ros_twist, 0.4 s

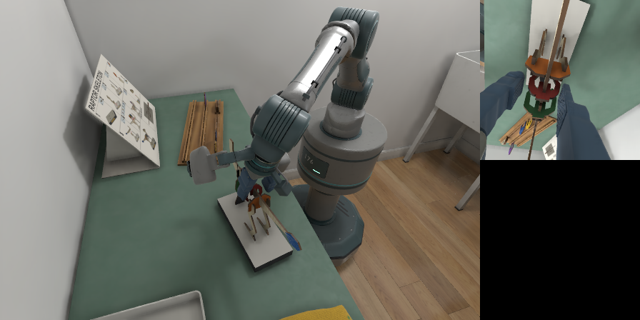R 666 181 160, 6 -32 -94, 98 -15 12, 54. Camera 923 532 649, -43 -61 -66, -82 57 0

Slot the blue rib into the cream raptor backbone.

twist: {linear: {x: -0.016, y: -0.014, z: 0.125}, angular: {x: 0.00, y: 0.01, z: 0.13}}
gripper: {position: 0.060}
